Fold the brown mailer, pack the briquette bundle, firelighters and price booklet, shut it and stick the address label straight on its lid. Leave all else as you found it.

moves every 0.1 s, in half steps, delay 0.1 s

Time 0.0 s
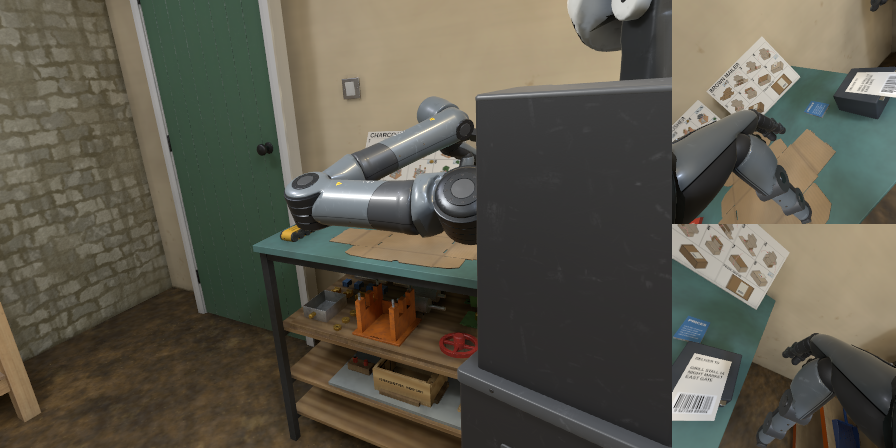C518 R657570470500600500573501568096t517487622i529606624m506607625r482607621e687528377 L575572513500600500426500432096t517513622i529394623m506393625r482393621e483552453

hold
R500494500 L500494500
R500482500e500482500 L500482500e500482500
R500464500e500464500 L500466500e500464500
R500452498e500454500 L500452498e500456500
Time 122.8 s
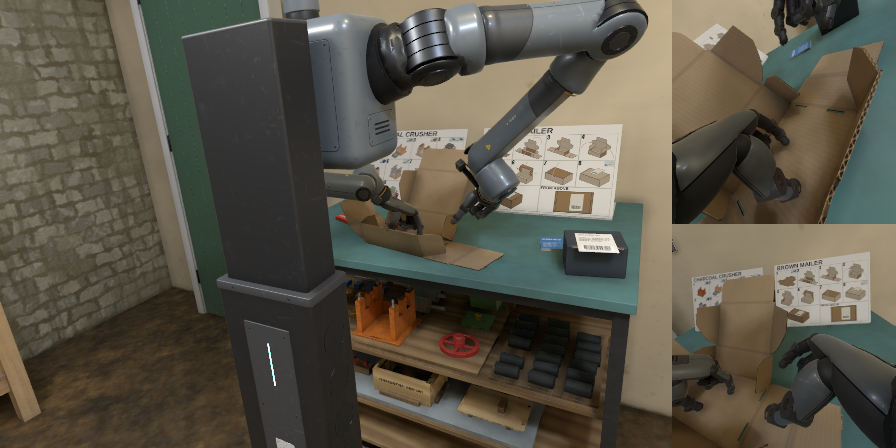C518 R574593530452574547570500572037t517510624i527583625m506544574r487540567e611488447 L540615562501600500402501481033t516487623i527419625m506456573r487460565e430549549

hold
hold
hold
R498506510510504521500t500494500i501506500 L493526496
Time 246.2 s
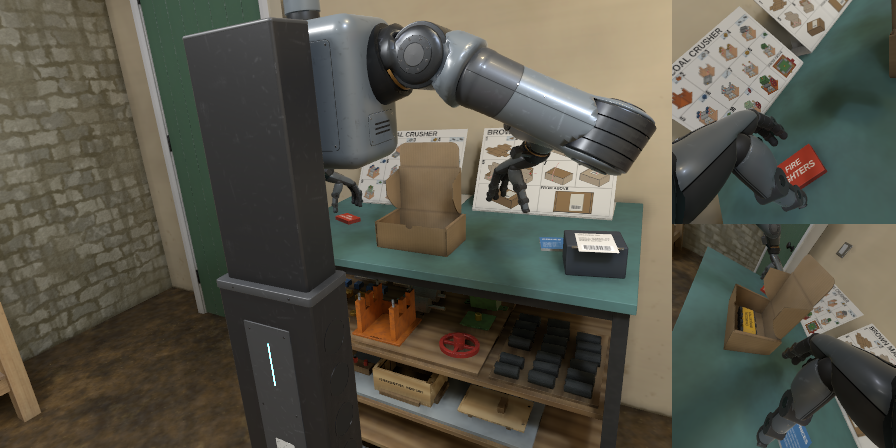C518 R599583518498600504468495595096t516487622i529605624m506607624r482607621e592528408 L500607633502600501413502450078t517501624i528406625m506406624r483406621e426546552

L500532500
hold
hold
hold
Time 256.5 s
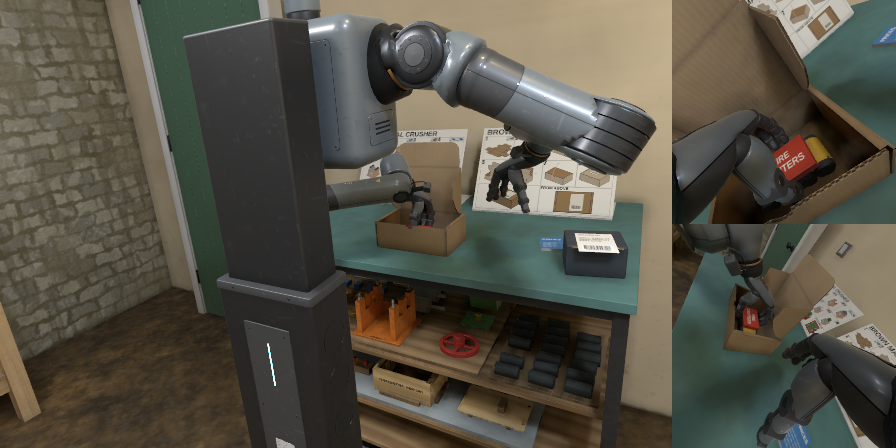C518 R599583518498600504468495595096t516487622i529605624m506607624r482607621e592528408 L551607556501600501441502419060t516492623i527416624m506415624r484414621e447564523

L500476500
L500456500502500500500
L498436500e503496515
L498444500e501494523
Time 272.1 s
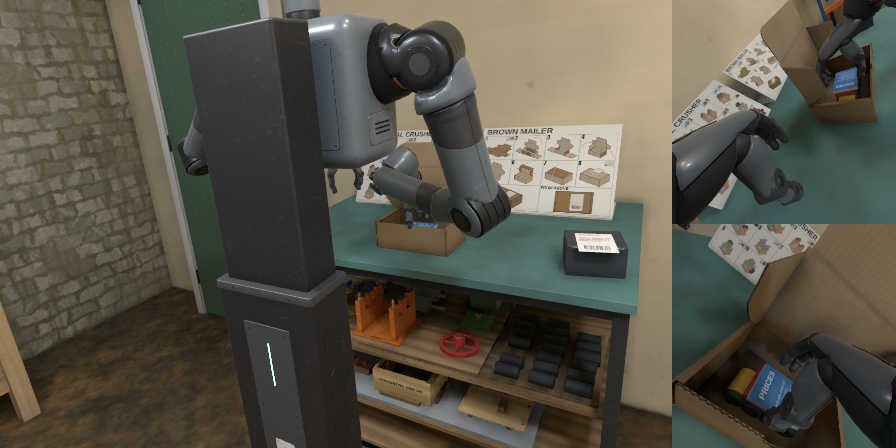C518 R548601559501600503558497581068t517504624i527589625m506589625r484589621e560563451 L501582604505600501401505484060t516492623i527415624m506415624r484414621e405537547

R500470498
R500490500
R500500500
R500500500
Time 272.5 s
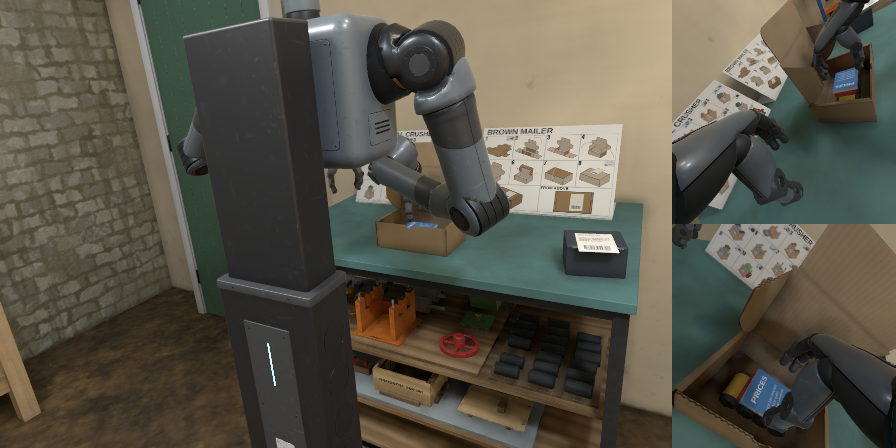C518 R548595559502600502559498581068t517505624i527589625m506589625r484589621e560563452 L500582604505600501401505484060t516492623i527415624m506415624r484414621e405537547

R497498493t500503500i500497500m500498500r500497500 Lt500497500i500503500m500502500r500502500
R484484460501500504500t500508500i499492500m500492500r501491500 Lt500491500i499508500m500508500r501507500
R470470420502500511500t500512500i499488500m500488500r501487500 Lt500487500i499513500m500512500r501512500
R493466400507506514500t500512500i499488500m500488500r501488500e503500400 Lt500488500i499512500m500512500r501512500
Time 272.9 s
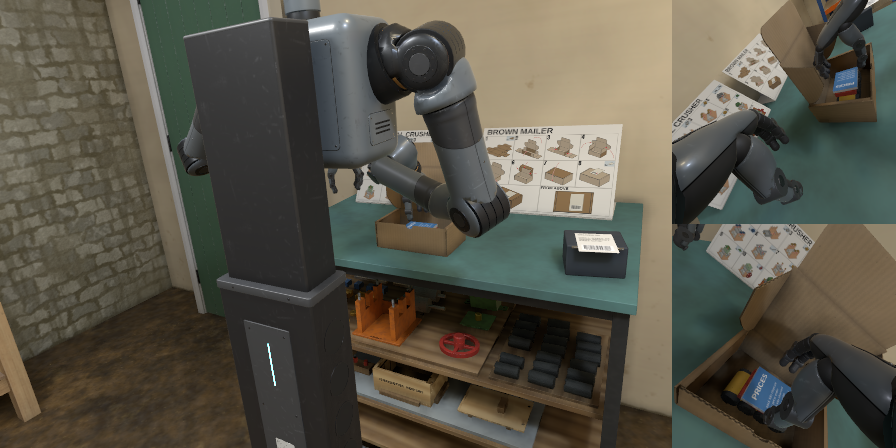C518 R547594555500600502559498581062t517507624i527586625m506586625r484586621e559563449 L501582604505600501401505484055t516489623i527418624m506417624r484417621e404537547

R529474402512512519500t500511500i499488500m500488500r501488500 Lt500490500i499507500m500510500r501511500
R564486413517520524500t500509500i500495500m500495500r500495500 Lt501498500i500501500m500501500r501506500
R583496426521524527500t500507500i500495500m500495500r500496500 L506496501500498500500t500502500i500501500m500501500r500502500
R584508463522520531500t500503500i500497500m500496500r500497500 L532468503494486499500t500498500i500503500m500502500r500501500
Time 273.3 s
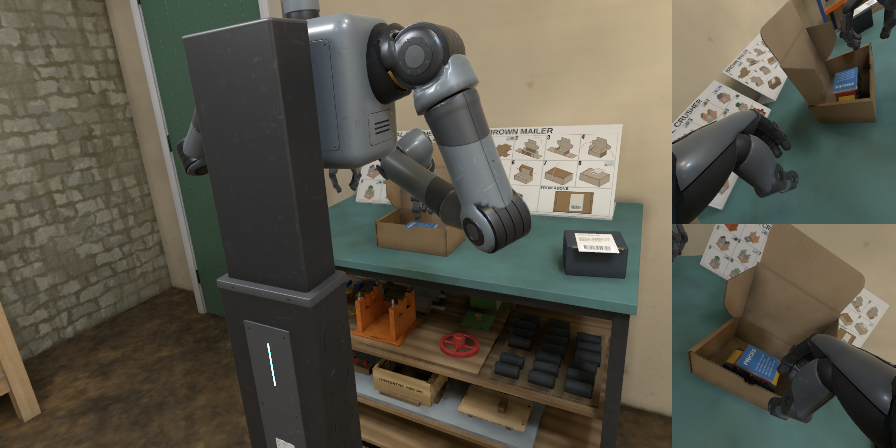C518 R551589536487598512566500575034t517521624i526571625m506572625r485571621e560561425 L500582604505600501401505485031t517476623i526429624m506430625r485430621e405537547

R576520500521514535500t500499500i500499500m500499500 L563434503489470496500t500498500i500502500m500502500
R552534515513510527500t500504499i500497499m500498499 L581416505487462495500t500499500
R527542510505506513500t500501500i500499500m500499500e503498497 L585414504487462495500t500499500m500501500
R507528504t500502500i500498500 L581414493493462496500t500495499i500503499
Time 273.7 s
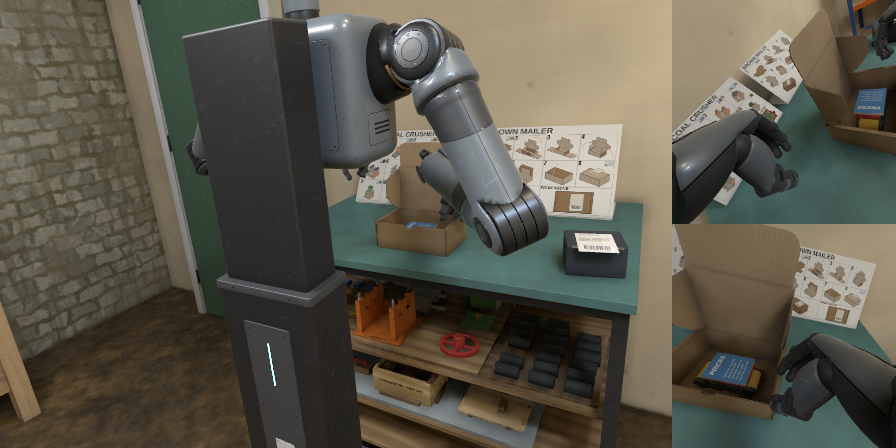C518 R566592533467590527574507567029t517524623i526569624m506569625r485568621e560557413 L512570604508600496406506466029t517476623i526431624m506431625r485431621e412538551

R498510500t500505499i500497500m500498500 L575416475498462498500t501500500i500499500m500501500
Rt500500501i500500501m500499500 L570414458505464497500t500497500i500502500m500501500
Rt500499500i500501500 L569416447510466500500t500501501i500499501
Rm500501500 L570426439512466501500t500498500
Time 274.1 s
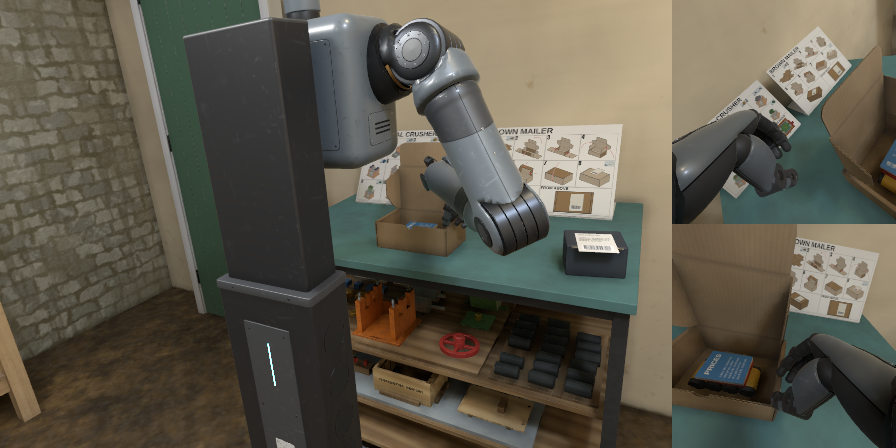C518 R566596533466590528574508566023t517528623i525566625m506567625r486568621e560557413 L529552600511599496419507442026t517474623i525431624m506432625r485431621e425539558

R502500500t500499500 L572438432512468501500t500501500
L574460422512472501500i500501500m500499500
L573482415512474501500i500501500
L563506444510482500500
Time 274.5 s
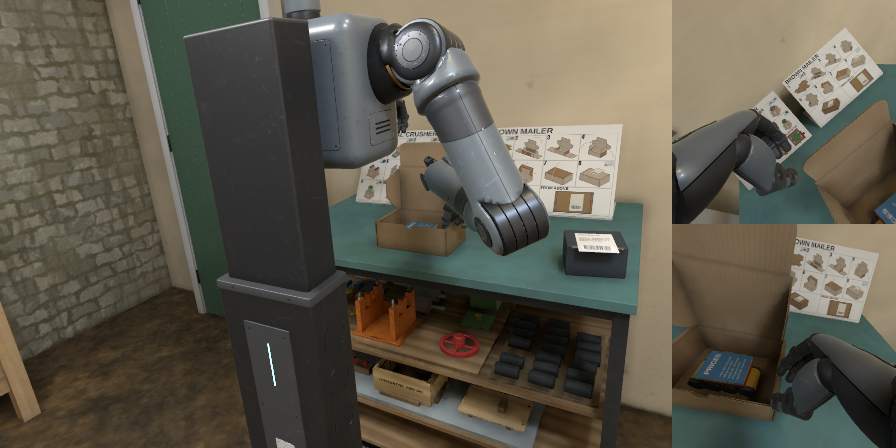C518 R567596533466590528574508566026t517526624i525568624m506568625r486568621e560557413 L544539585510599507435512425026t517474623i525431625m506432625r485431621e444538562

L550522484506490501500
L530522504502494500500
hold
hold
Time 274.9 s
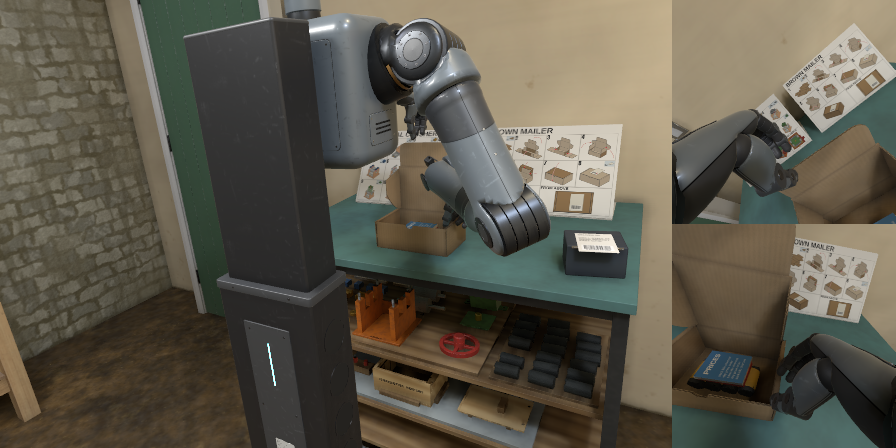C518 R567596533466590528574508566026t517525624i525568624m506568625r486568621e560557413 L555541579508599513443516420026t517475623i525432625m506432625r485431621e456538561

hold
hold
hold
R500504500
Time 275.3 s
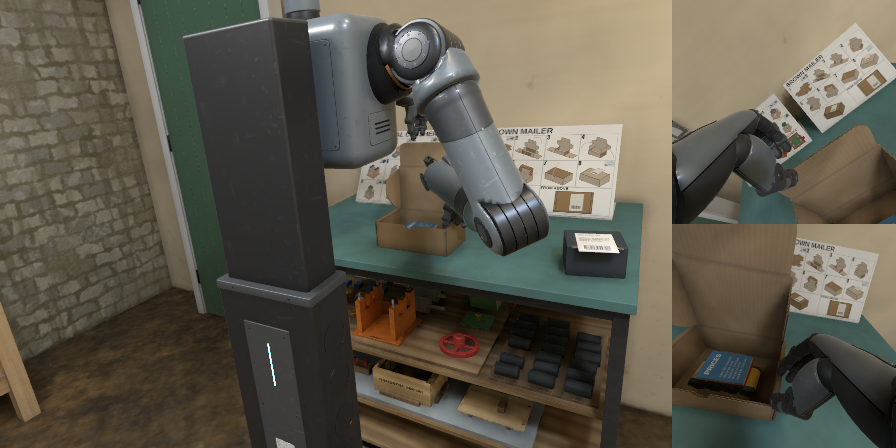C518 R566596533466590528574507566026t517525624i525568624m506568625r486568621e560557413 L555542579509599513443516420026t517475623i525432625m506432625r485431621e456538561

R500510500 L500500500
R500514500
R500516500
R500518498
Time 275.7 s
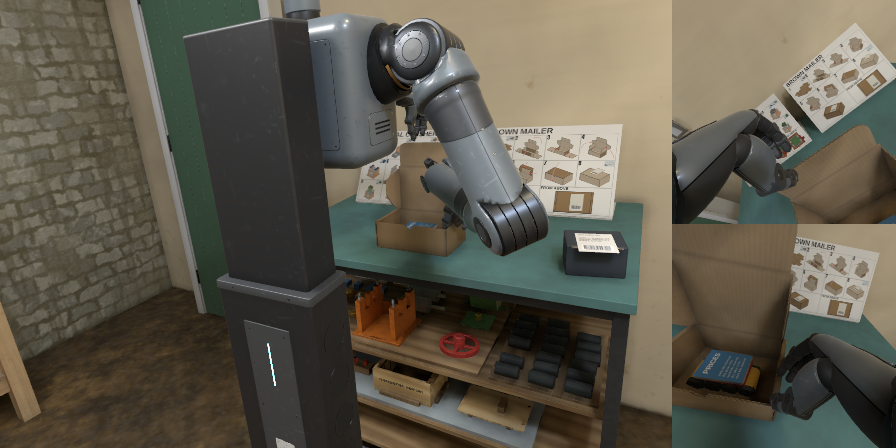C518 R567597533466590529574507567026t517525624i525567624m506568625r486568621e560557413 L555542579509599513443516420026t517475623i525432625m506432625r485431621e456538561

R500520498
R500522498i500502501
hold
Rt500502500
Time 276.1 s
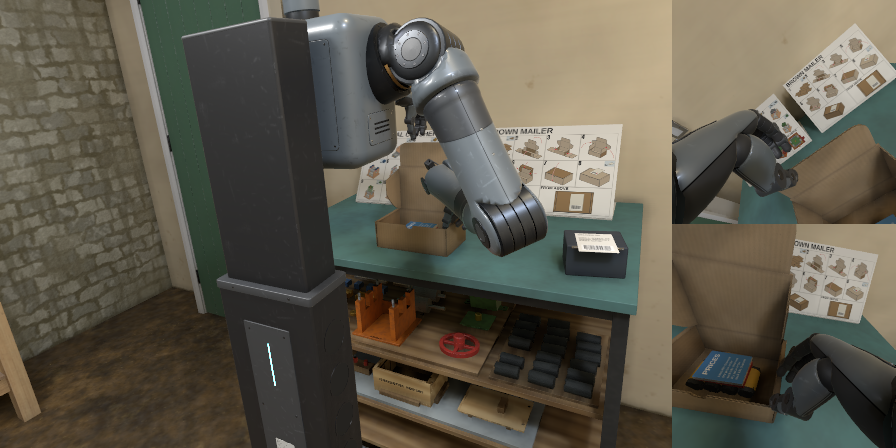C518 R567597534466589530574506567027t517524624i525566624m506568625r486568621e559557413 L555542579509599513443516420026t517475623i525432625m506432625r485431621e456538561

R498522498i500503502
Ri500504502
Rt500503499 L503506503t500495500i499506500m500505500r501506500
R498526498i500505501 L502518502
L502526500500502498500i499506500m500505500r501506500
Rt500504499i501506501 L502528500502502498500t500496500i499506500m500505500r501506500
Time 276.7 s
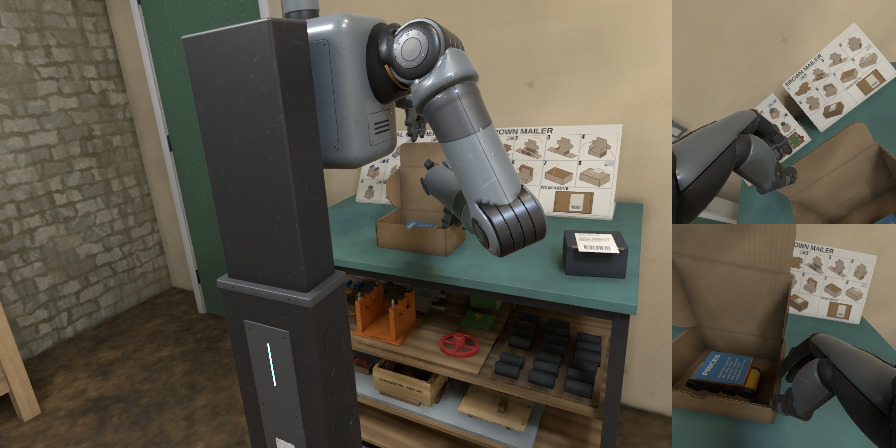C518 R567597534467589531574505567027t517524624i525566624m506568625r486568621e559557413 L555544578509599514442516420018t517471623i525437625m506436625r486436621e455539561

Ri501506502 L502530500t500496500i499506500m500505500r501506500
Rt501504500i501506502 L502530500502500498500t500496500i499507499m500505500r501506499
Rt501505500i501507502 L502524500t500496500i499507499m500505500r501506499
L502514502t500496500m500505500r501506500
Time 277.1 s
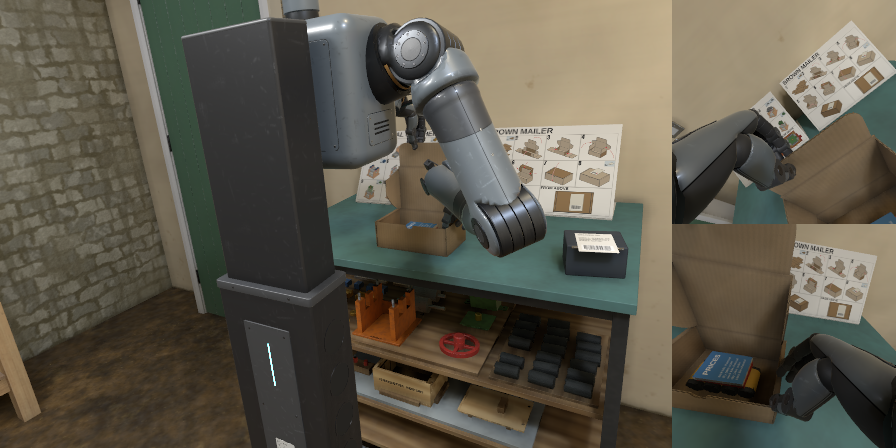C518 R567597534467589531574505567027t517524624i525566624m506568625r486568621e559557413 L555549578511598515442519421007t517466623i524445625m506441625r487444621e453541559

Lt500496500m500505500
Ri501508502 Lt500499500i500501500m500501500r500504500
Rt500505499 Lt501494498i500503499m500501499r500502499
Lt501487495i499507497m500502498r500504498
Lt502482493i499510496m500504498
hold
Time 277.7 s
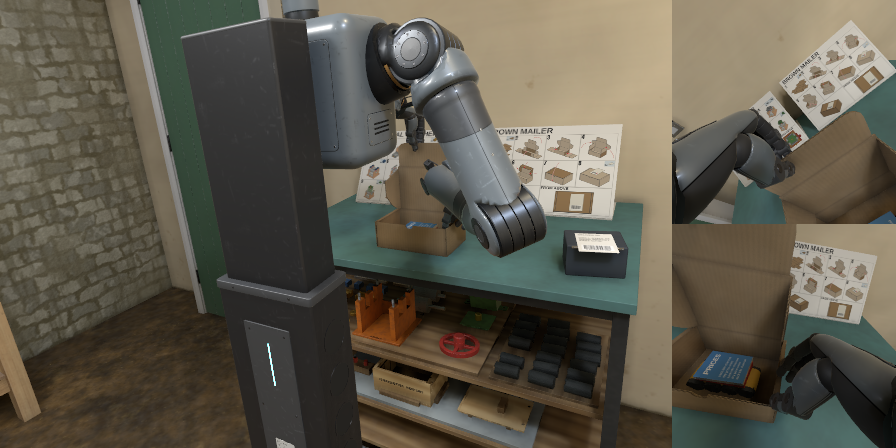C518 R566597533467589531574505567026t517525624i525567625m506568625r486568621e559557413 L554550577511598515442519421000t517463623i524448624m506447624r487447621e452542559

Ri501509501 Li499510496
hold
Rt500505498
hold
Ri501508502
L507504508
Rt500504500i500505502m500499500r500498500 L508506510
Rt501506499i500500501m500498499r500495500
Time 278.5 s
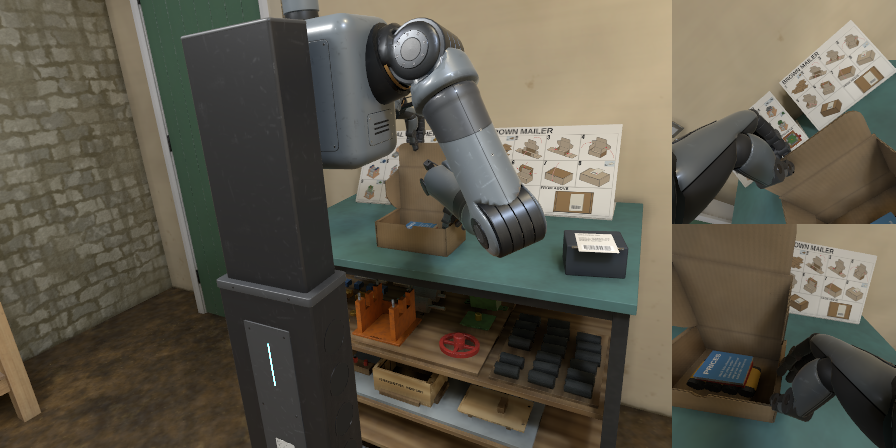C518 R566597533467589531574505567026t517525623i525568624m506568625r486568621e559557413 L555550578511598515442519421000t517463623i524448624m506447624r487447621e452542559

hold
Rt500505499
Rt500504499i500501500
Ri500502500m500501500 L500506500505500497500
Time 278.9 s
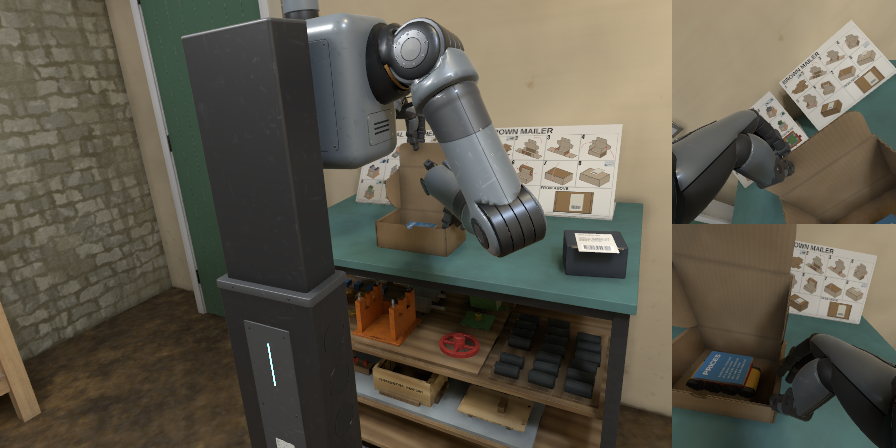C518 R567597534467589531574505567026t517524623i525566624m506567624r486563621e559557413 L555550578511598515442519421000t517463623i524448624m506447624r487447621e452542559

Rt500504500m500501501 L492508490524500485500
L482510478539498471500
Rt501507499i500500501m500499500 L477512473546498465500r500505498
Ri500500501 L479514473546500465500e433518478
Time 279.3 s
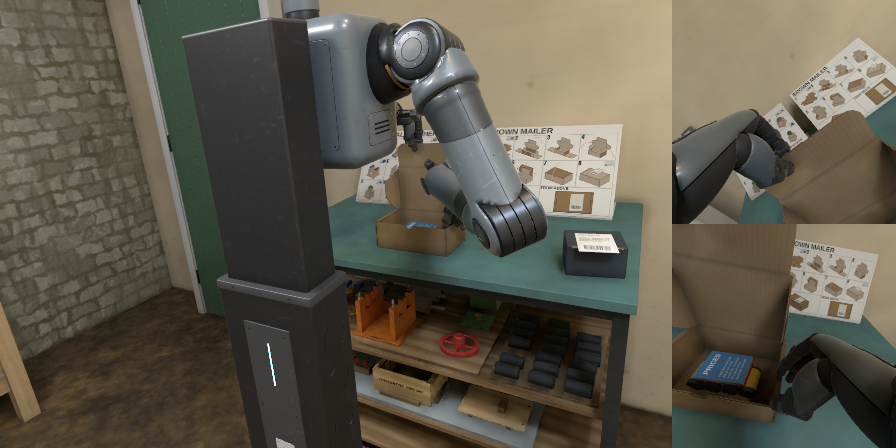C518 R567597534466589530574506567026t517525624i525567624m506568625r486563621e559557413 L553550575524591534447542427000t517462623i524448624m506447624r487447622e445544557

Rt500504499i500501501 L483518476546500467500e443512480
Rm500501500 L484524478548500467500e454510478
R500526498t500503500i500502501 L484530478548500465500t502485495m500504498r501507497e463510480
L486540481546500465500e479508485
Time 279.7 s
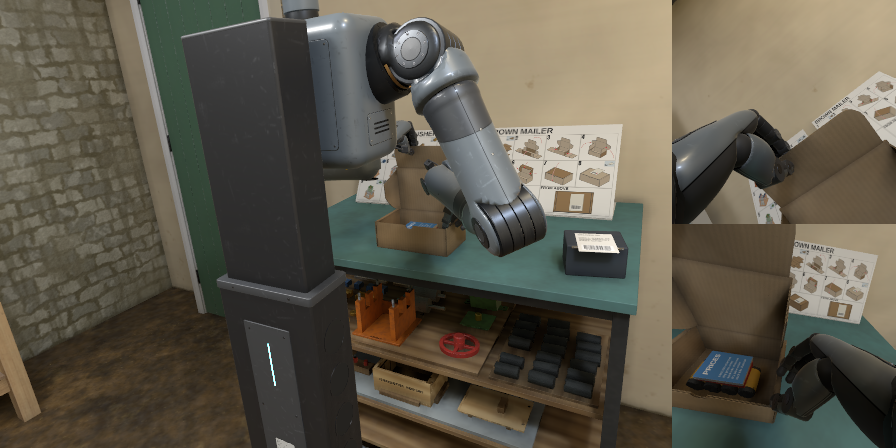C518 R567597534467589530574505567026t517524624i525567624m506567624r486563621e559557413 L549552570544565562462576448000t517462623i524447625m506446624r487445622e433547552

Rt500502500 L489552485546500467500e496510489
L495564493546500467500e516512491
L505574505544502466500
Rt500501500i500502501 L513580517541502470500
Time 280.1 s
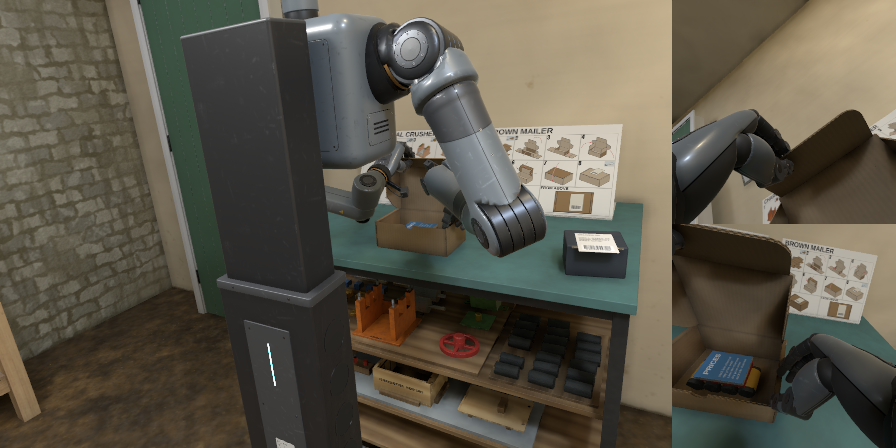C518 R567597533467589530574505567026t517525624i525567624m506568624r486563621e559557413 L546560567556527578484596478000t517461623i524447625m506446624r487446622e432549549

L521582525529502480500
Ri500503501 L523570527517502487500
L515542517
Rt500501500 L507518508500500500500
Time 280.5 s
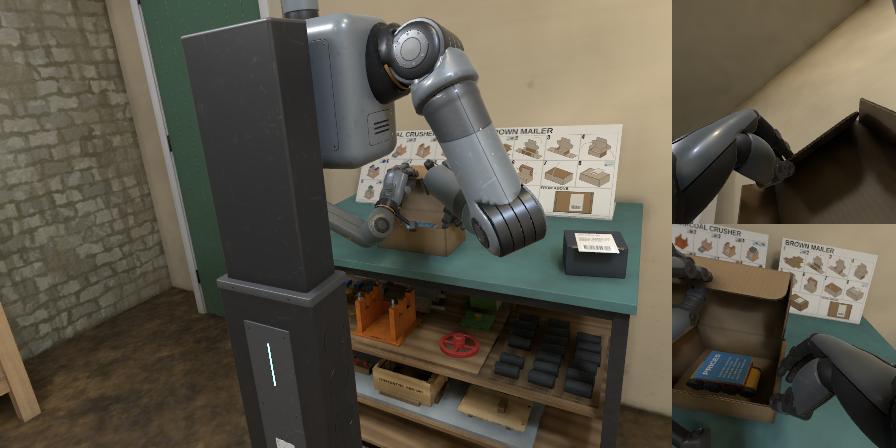C518 R567597534466589530574505567026t517524624i525566624m506568624r486563621e559557413 L550573572559502581498600499000t517463623i524448625m506447624r487449621e445553546

hold
hold
L496476491481500514500t502489496i499507497m500502499r500502499
L486444481464500527500t500497499i500502499m500501500r500501500
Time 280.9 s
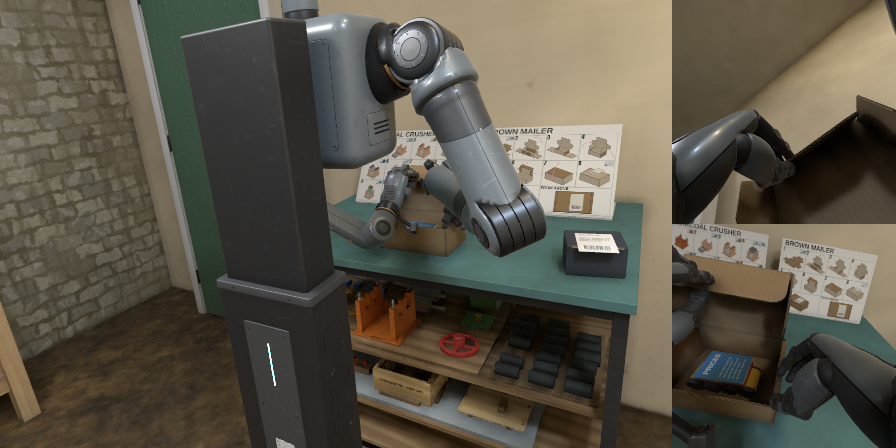C518 R567597534466589530574505567026t517524624i525566624m506568624r486563621e559557413 L550573571558503581498600498000t517464624i524448625m506447624r487449621e447554545

L484432480452500533500t500501500i500499500m500499500r500499500
L490434488449498536500t500501500i500498500m500497500r500498500e437484507
L489434485451500537500t500502500i500497500m500497500r500497500e457488501
L489430483452500535500t500503500i500497500m500496500r500497500e476496497
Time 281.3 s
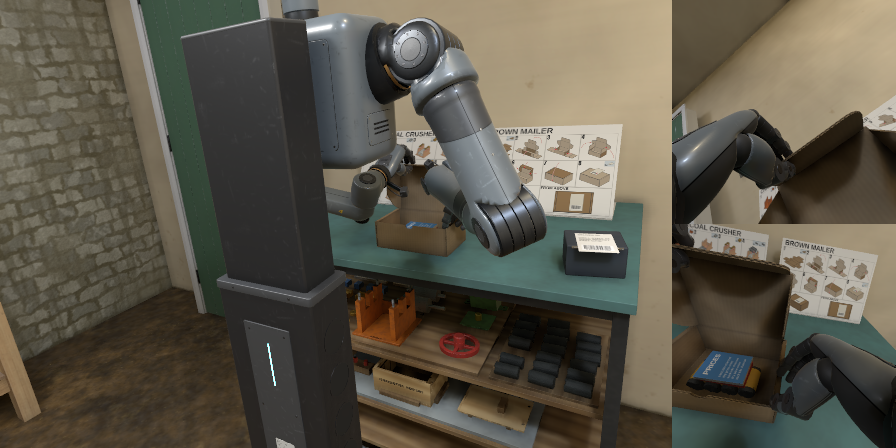C518 R567597534466589530574505567026t517524624i525566624m506568624r486563621e559557413 L546560567552544573474590464003t517465624i524447624m506445623r487447621e431551548

L502426502450500534500t500506500i501490501m500493501r499493500e512502503
L521430525449500536500t500511500i501486500m500488501r499488500e552500517
L539454537445502535500t500515500i502483500m500484501r499485500e579494523
L551480538442504533500t500517500i502483500m500487500r498483500e591490524
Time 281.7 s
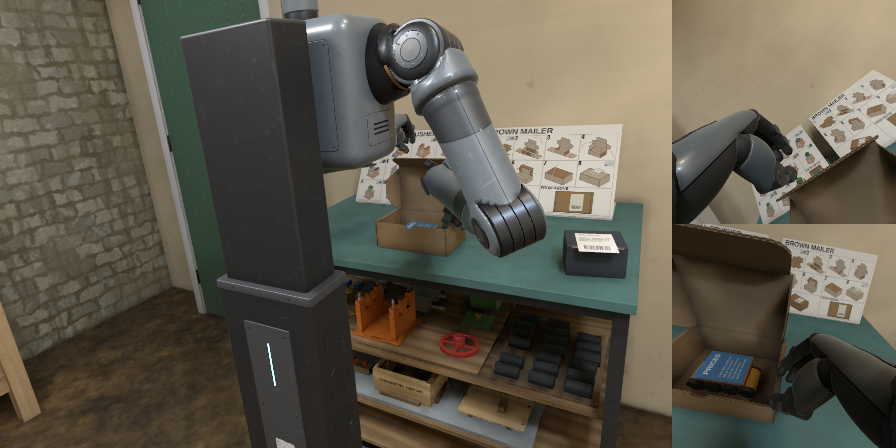C518 R567597534466589530574505567026t517525624i525567624m506568624r486563621e559557413 L547546567537579549454561436022t517474624i525435625m506436624r486438621e433550549

L556502536441504528500i501487500m500486500e594486520
L558512535439504526500t500506500r499489500e593482516
L560516535438504523500e593474514
L558516533442504522500
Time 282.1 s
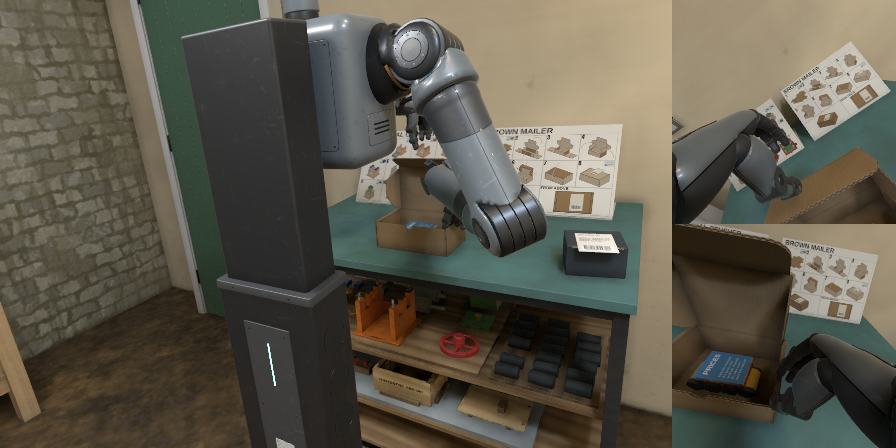C518 R567597534466589530574505567026t517524624i525566624m506568624r486563621e559557413 L558546573519598508443517420051t517487624i527420625m506420624r485421621e453547553

L537512520464504515500
hold
hold
hold
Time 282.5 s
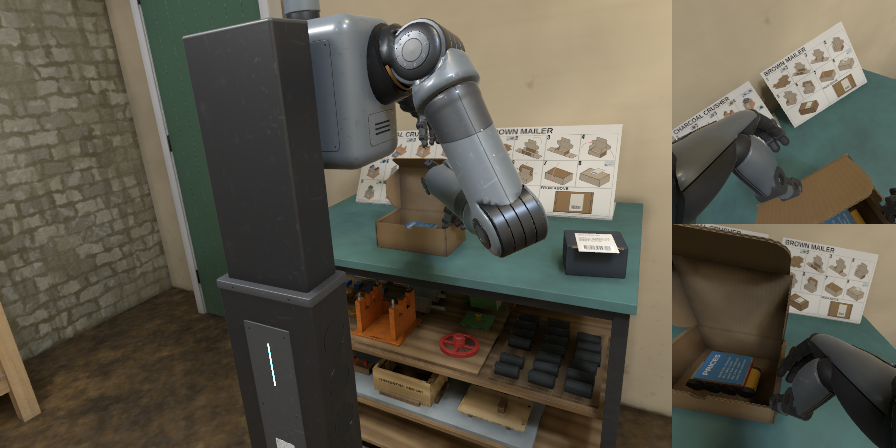C518 R567597534466589530574506567027t517524624i525566624m506568624r486563621e559557413 L564548576510598486441495420052t517487624i527419625m506419624r484419621e465542555

hold
hold
hold
L504504501
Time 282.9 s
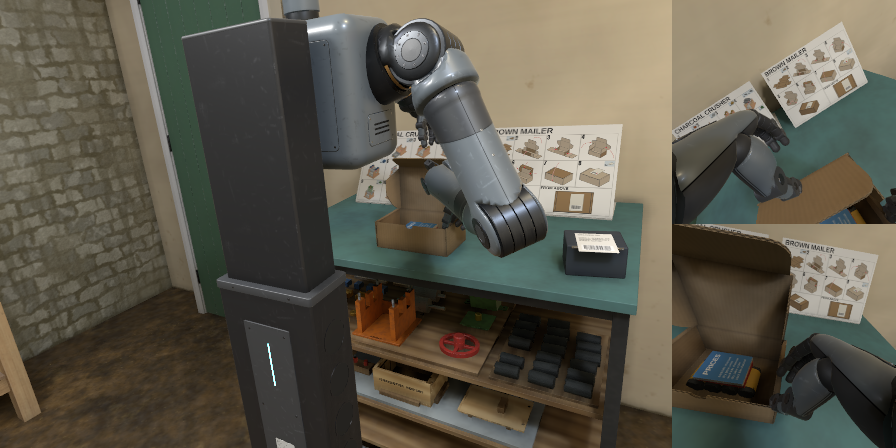C518 R567597534466589530574505567026t517524624i525566624m506568624r486563621e559557413 L563548576511599486441495419052t517487624i527419625m506419624r484419621e465542555

hold
hold
hold
L490528490498500500500
L475552472
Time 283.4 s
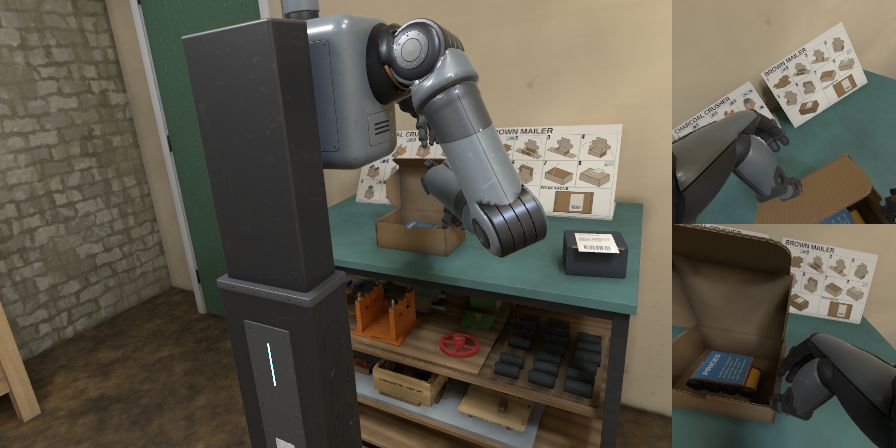C518 R567597534466589530574505567026t517524624i525566624m506568624r486563621e559557413 L563548575511599487441495419052t517487624i527419625m506419624r484419621e465543555

L467556462496500499500
L468548458
L470548459
L470550459502500500500
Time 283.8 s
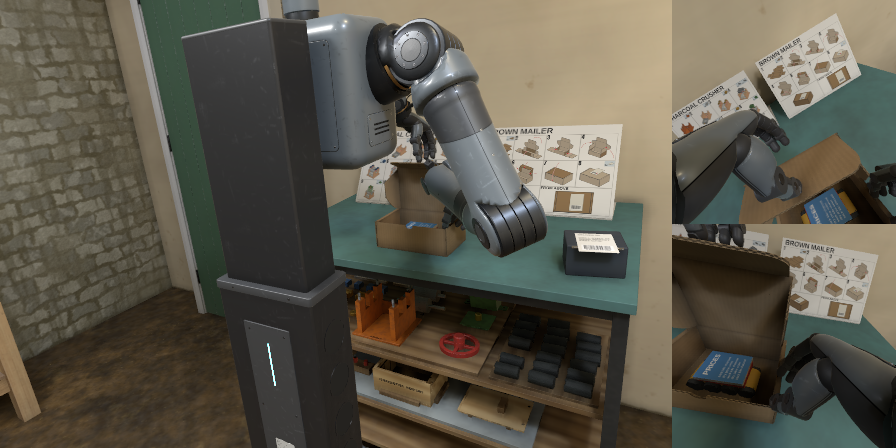C518 R567597534466589530574505567026t517524624i525566624m506568624r486563621e559557413 L557558567512598485441494419052t517487624i527419625m506419624r484419621e456550550

L473552462507500497500
L476558468509500494500
L487566485515498489500
L498568498519498488500e451510479
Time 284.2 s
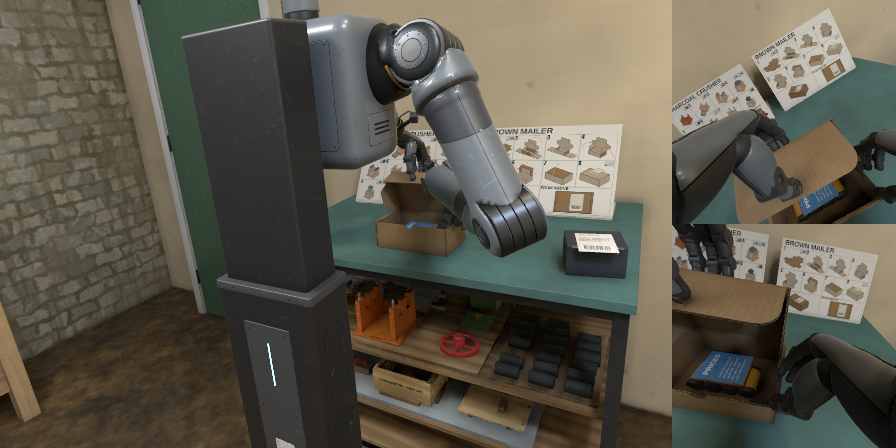C518 R567597534466589530574505567026t517524624i525566624m506568624r486563621e559557413 L551569559514598489441500419053t517488624i527419625m506418624r484418621e446555543

L503548503512500490500t500499499m500501500
Lr500501500
L505508505500500500500
Lt500499500
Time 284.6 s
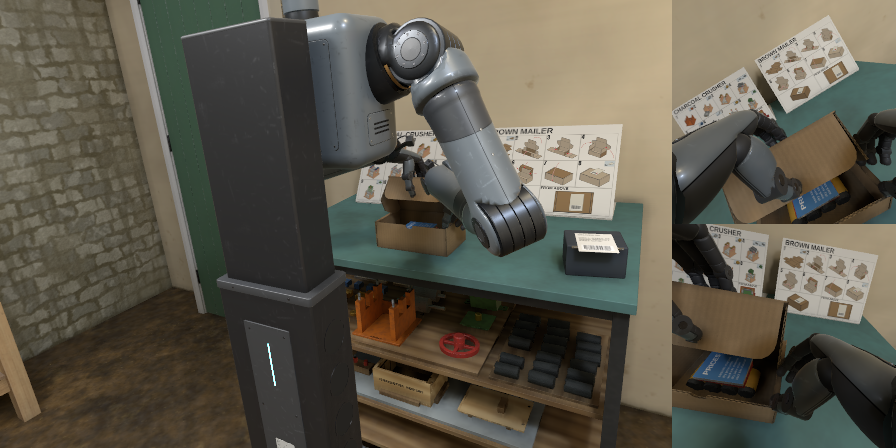C518 R567597534466589530574505567026t517524624i525566624m506568624r486563621e559557413 L550577558521598498442511420053t517488623i527419625m506418624r484418621e439557540

L502508502502500498500
L491528492519498486500m500501500
L480550477536498475500
R499528496 L476560468543500470500t500499501
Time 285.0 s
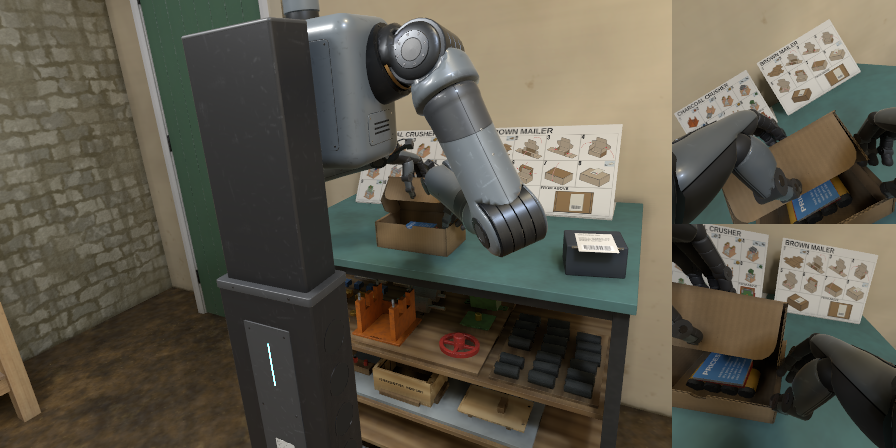C518 R567597534466589530574505567026t517524624i525566624m506568624r486563621e559557413 L550579557525597504443518420053t517488623i527419625m506419624r484419621e436557538

L480558471541500470500
R501526496 L486556479536500473500r500501500
L493548486529502478500t500498500m500502500
R500528498 L497532493517502487500t500497500
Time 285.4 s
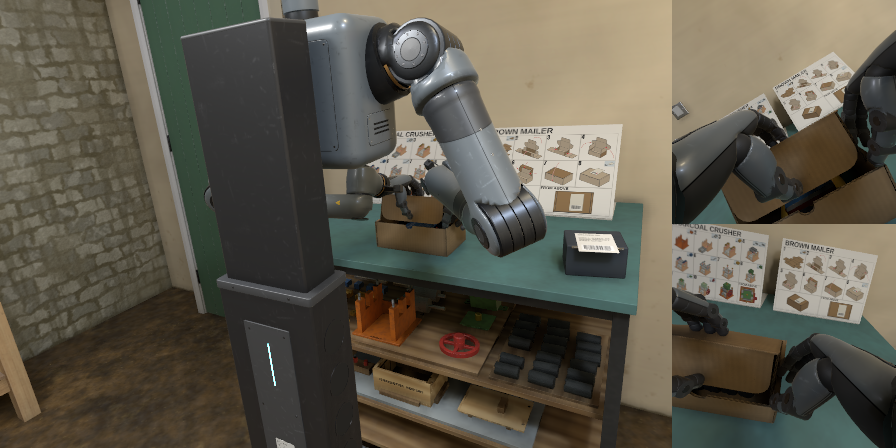C518 R567597534466589530574505567026t517525624i525567624m506568624r486563621e559557413 L545590551544584532450552430054t517489624i527419625m506418625r484418621e423560527

Lr500502500
Lt500498500m500501500r500501500
L505504505500500500500t500494500i500503500m500502500
Lt500493500i500504500
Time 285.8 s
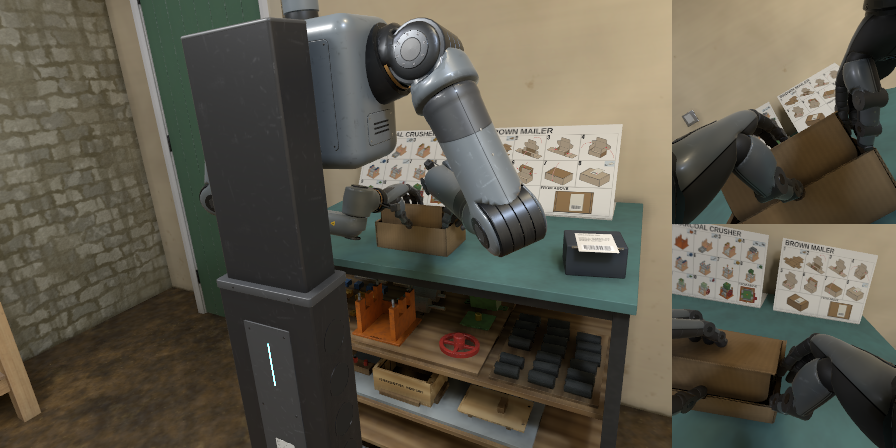C518 R567597534466589530574505567026t517524624i525566624m506568624r486563621e559557413 L544593550549579538453560435055t517489624i527419625m506418625r484418621e422560525

hold
Lm500503500
Lt500495500
Rt500500499i500504501m500501501r500502501 L499500496491496514500t500498500i500501500m500501500e507504495
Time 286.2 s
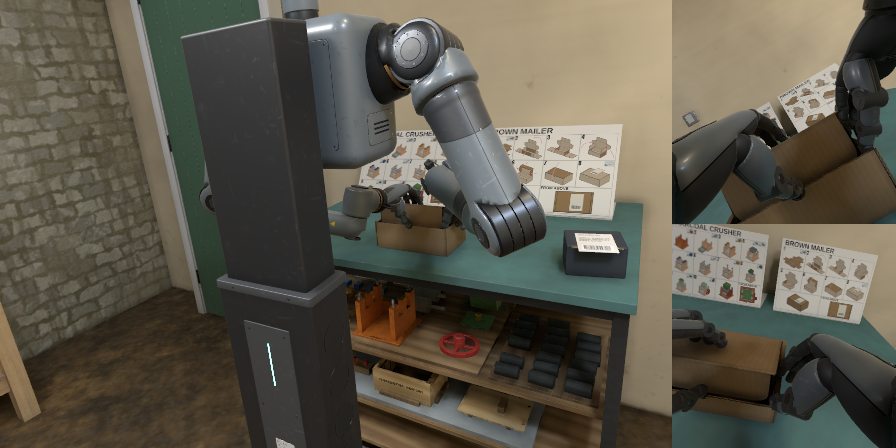C518 R567597534466589530574505567026t517524624i525566624m506568624r486563621e559557413 L544593550549578538453560435052t517488624i527420625m506418625r484418621e422560525

Rt500498500i500505501m500503501r500506501 L493494484478490534500t500501500i500499500m500499500r500499500
Rt500497500i501507501m500505500r499509500 L487502475473490541500t500502500m500499500
Rt500497500r499508500 L484516470475492540500i500499500m500499500r500499500e529514480
R504512493t500496500i501509502m500503500 L487526475481496533500
